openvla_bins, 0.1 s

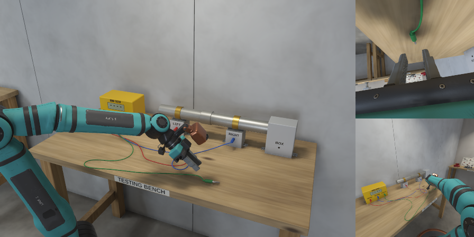R 77 185 1224, 71 69 13, 24 -41 88, 29. Camera 761, -1 -91 -42

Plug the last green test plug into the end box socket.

134 134 129 128 128 128 68
